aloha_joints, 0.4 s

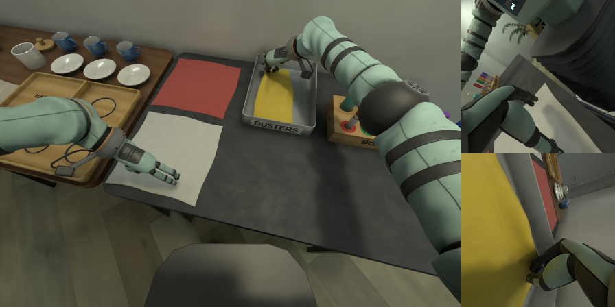R joints 86 28 -57 27 118 -56 -71, 766 -147 24, 44 -10 -89, 22 98 0, 4, tips 13 31 104, 17 48 106, 4 47 105. L joints 66 86 -67 131 128 -56 -45, 352 185 40, 3 -3 -100, 26 97 -2, 81, tips 12 10 103, 18 -89 104, 3 -89 105. Torso joints 171. Base. Head 0 49. Camera 182 1 467, 48 0 -88, 0 -100 0
[1.147, 1.507, -1.163, 2.289, 2.241, -0.986, -0.777, 1.00, 0.012, 0.010, 0.103, 0.018, -0.089, 0.104, 0.003, -0.089, 0.105, 1.497, 0.491, -1.001, 0.464, 2.065, -0.973, -1.237, 0.04, 0.013, 0.031, 0.104, 0.017, 0.048, 0.106, 0.004, 0.047, 0.105, 0.171, 0.000, 0.000, 0.000, 0.002, 0.851]

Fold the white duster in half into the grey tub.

[1.138, 1.499, -1.167, 2.285, 2.227, -0.979, -0.780, 1.00, 0.012, 0.011, 0.103, 0.018, -0.089, 0.104, 0.004, -0.090, 0.105, 1.496, 0.518, -1.010, 0.515, 2.053, -0.975, -1.197, 0.18, 0.013, 0.023, 0.104, 0.018, 0.055, 0.105, 0.004, 0.055, 0.105, 0.171, 0.000, 0.000, 0.000, 0.003, 0.851]
